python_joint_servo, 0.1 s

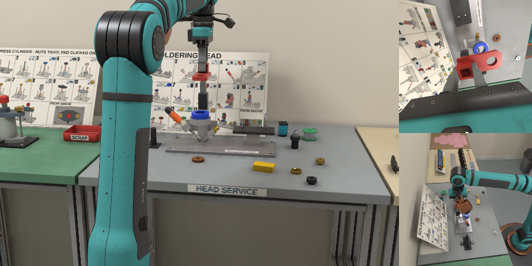R joints -15 7 78 0 96 -97, 695 170 247, -1 -1 -100, -93 -38 1, 30. Camera -568 -568 468, 82 49 -28, 51 -86 0
arm.servo_j([-0.265, 0.116, 1.356, -0.008, 1.674, -1.692])
arm.gripper.move(0.030)

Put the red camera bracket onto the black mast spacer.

arm.servo_j([-0.266, 0.109, 1.397, -0.014, 1.638, -1.691])
arm.gripper.move(0.000)
